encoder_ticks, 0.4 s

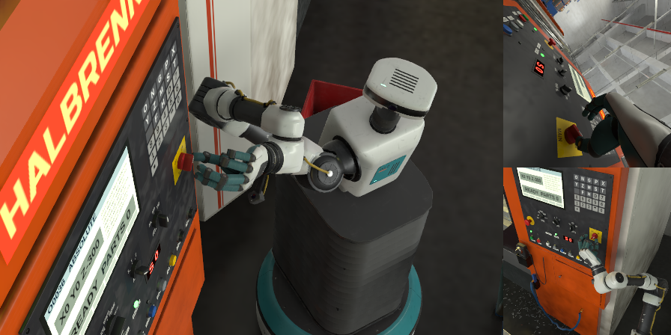R joints 55 142 109 -151 74 160, 216 -563 1478, -41 -81 43, 90 -26 35, 39, tips 15 20 124, 24 74 125, 6 74 125, -9 40 66, -21 39 59. Torso joints 170. Camera 1087 -936 2704, -53 29 -79, 48 87 0
2679,3666,3288,335,2887,3866,39,15,20,124,24,74,125,6,74,125,-9,40,66,-21,39,59,170

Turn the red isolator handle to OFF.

2682,3655,3285,325,2898,3834,39,15,20,124,24,74,125,6,74,125,-9,40,66,-21,39,59,170
